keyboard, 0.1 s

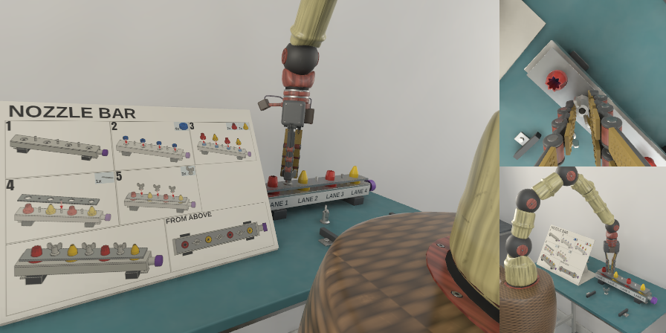R 112 177 661, 0 100 0, 26 0 97, 15. Base. Camera 289, 1 25 97, 100 -6 0

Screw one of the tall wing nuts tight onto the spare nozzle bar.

> z15
